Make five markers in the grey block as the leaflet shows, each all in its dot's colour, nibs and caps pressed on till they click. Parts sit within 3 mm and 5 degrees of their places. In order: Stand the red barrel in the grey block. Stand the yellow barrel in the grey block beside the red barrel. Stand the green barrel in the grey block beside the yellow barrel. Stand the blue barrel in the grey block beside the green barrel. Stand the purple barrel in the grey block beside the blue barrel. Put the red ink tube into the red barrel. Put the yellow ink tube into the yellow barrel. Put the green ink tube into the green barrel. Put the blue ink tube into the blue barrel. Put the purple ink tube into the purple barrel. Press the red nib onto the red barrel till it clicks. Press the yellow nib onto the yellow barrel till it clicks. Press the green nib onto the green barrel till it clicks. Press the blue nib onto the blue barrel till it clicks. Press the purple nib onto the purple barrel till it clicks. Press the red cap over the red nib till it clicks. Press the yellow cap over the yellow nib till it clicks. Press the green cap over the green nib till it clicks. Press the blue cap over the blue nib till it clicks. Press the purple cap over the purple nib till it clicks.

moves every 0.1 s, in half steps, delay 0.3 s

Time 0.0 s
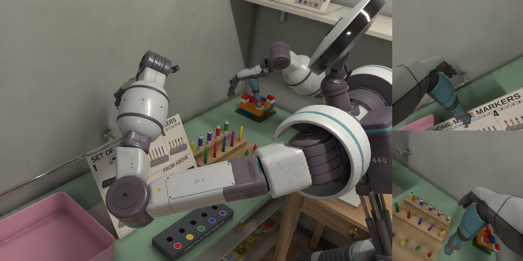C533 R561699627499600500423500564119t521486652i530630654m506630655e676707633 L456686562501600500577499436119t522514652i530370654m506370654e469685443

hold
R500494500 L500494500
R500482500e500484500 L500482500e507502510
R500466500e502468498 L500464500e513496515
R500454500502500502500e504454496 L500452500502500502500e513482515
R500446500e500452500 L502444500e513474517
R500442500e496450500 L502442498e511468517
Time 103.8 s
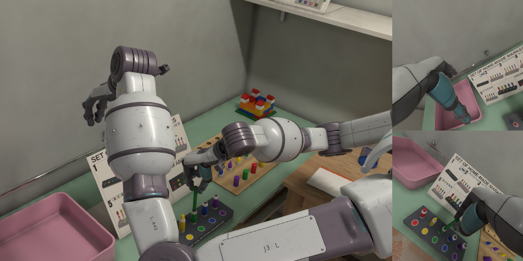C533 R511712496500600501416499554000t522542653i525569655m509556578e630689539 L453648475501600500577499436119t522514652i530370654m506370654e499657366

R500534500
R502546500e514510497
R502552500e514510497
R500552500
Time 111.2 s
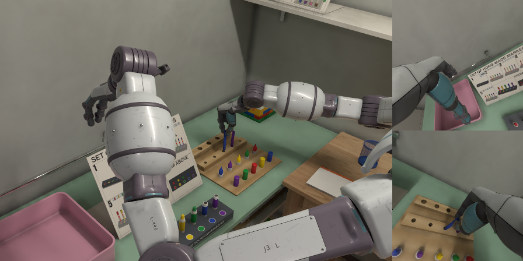C533 R543728607500600500443500582000t521545653i524572655m509555582e672673563 L453648475501600500577499436119t522514652i530370654m506370654e499657366

R489478449500498500500
R485478427
R480476411500494500500
R478476402500490500500e488506495
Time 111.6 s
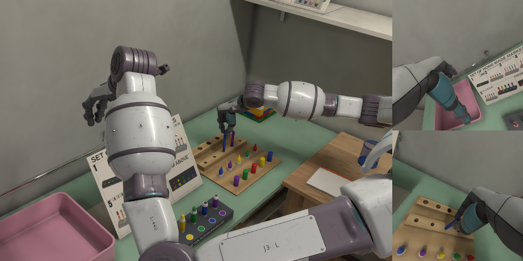C533 R542726604500600500443500582000t521545653i524572655m509556579e673673563 L453648475501600500577499436119t522514652i530370654m506370654e498657366

R478478400500488500500e486506495
R478478400500486500500e484508493
R478480400500484500500e482510493
R478480398500482500500e480510493
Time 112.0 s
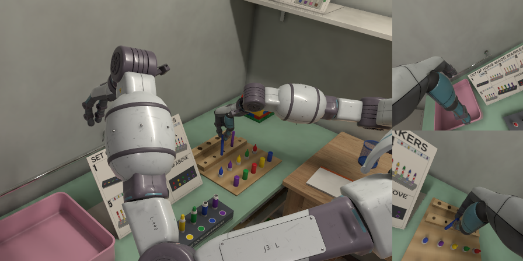C533 R538721586499600501439499579000t521545653i524572655m509556579e671675562 L453648475501600500577499436119t522514652i530370654m506370654e499657366

R478480398500480502500e479512491
R478478400500480502500e475510490
R478480398500482500500e469510488
R478482398500484500500e463512486
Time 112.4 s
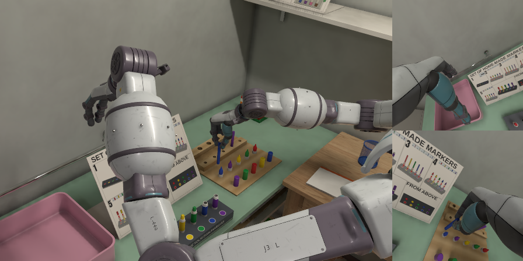C533 R533717564499600502430498571000t521545653i524572655m509556579e667677560 L453648475501600500577499436119t522514652i530370654m506370654e499657366

R476482398500484500500e459514483
R478484400500486500500e455516481
R478482400500490502500e451516477
R478484400500492500500e446516473
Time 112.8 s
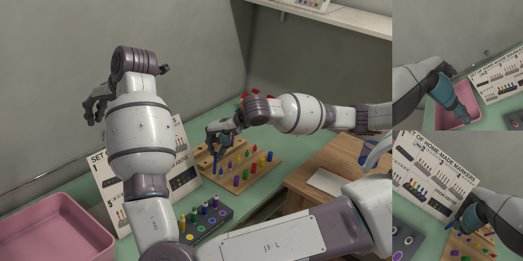C533 R528712542497600502421496561000t521545653i524572655m509556579e661679558 L453648475501600500577499436119t522514652i530370654m506370654e499657366

R480486407e444518470
R481494415e448518469
R486502439498500500500e463516476
R492504463e479510485
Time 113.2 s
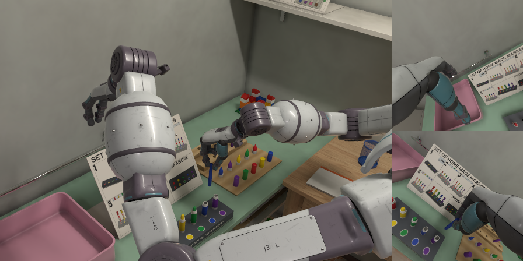C533 R523708520496600503416495554000t521545653i524572655m509556579e650683553 L453648475501600500577499436119t522514652i530370654m506370654e499657366

R499506484e493506492
hold
hold
hold
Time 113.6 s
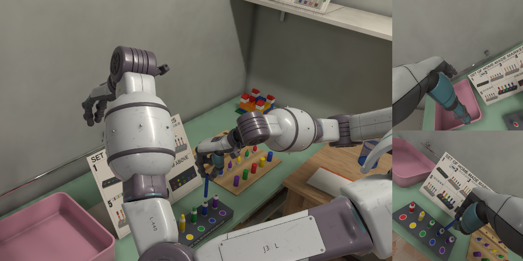C533 R520708506497600502416496554000t521545653i524572655m509556579e641686547 L453648475501600500577499436119t522514652i530370654m506370654e498657366

hold
R498500500
hold
R498500500
